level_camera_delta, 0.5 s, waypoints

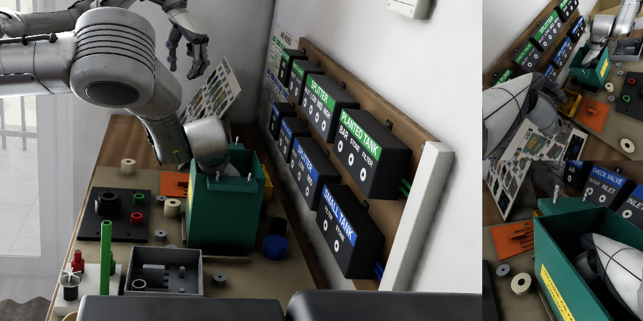R -2 547 981, -27 95 14, 73 11 67, 30, tips 15 27 134, 25 72 135, 7 74 136, -11 46 60. L -106 306 1207, -8 100 4, -89 -9 45, 42, tips 14 -22 134, 26 -80 135, 7 -80 136, -11 -43 71. Base. Camera 623, 6 40 91, 99 -14 0

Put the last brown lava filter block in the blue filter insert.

R500505500500500500484t498511498i500496499m500493498r500500500 L501501499500501500499t500499500i500501500m500502500r500500500
